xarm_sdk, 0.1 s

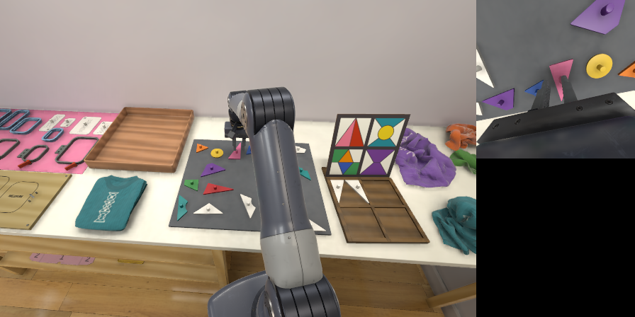R 654 -58 56, 0 -1 -100, 30 95 0, 25. Base. Camera 19 131 690, 66 -19 -73, -28 -96 0
arm.set_servo_cartesian([654.5, -58.2, 55.8, -179.8, 0.3, 162.6])
arm.set_gripper_position(192)
base.move(0.0, 0.0, 0.0)

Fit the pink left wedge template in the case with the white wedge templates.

arm.set_servo_cartesian([665.0, -50.1, 54.9, -180.0, 0.5, 162.7])
base.move(0.0, -0.1, 0.0)
